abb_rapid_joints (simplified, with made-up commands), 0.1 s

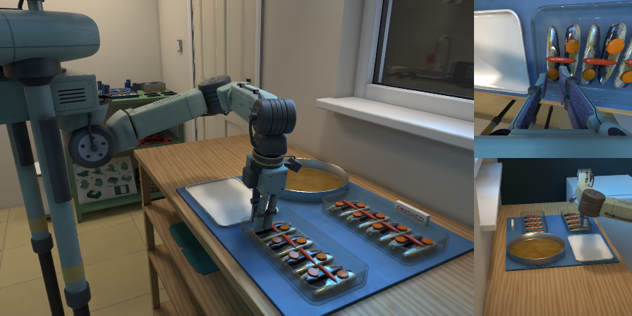R joints 11 104 84 106 -108 -101 77, 435 -393 55, 4 17 -98, -25 -95 -17, 20. Torso joints 618. Base. Camera -75 -880 451, 63 70 -34, 74 -67 0
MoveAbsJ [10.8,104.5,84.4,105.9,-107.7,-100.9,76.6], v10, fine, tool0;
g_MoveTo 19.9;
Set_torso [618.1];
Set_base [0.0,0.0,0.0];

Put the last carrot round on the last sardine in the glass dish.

MoveAbsJ [10.5,103.9,85.0,106.4,-106.9,-100.4,76.5], v60, fine, tool0;
g_MoveTo 18.0;
Set_base [-0.2,0.1,0.0];
